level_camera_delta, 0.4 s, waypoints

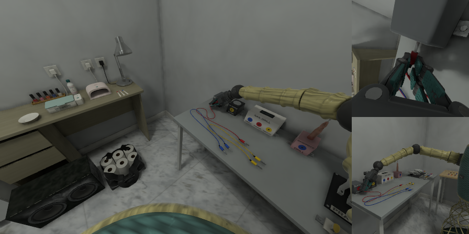R 293 556 812, -42 74 52, 47 67 -58, 12. Base. Camera 605, 0 65 76, 100 0 0

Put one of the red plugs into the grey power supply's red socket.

R508500507500500500488 B500500500
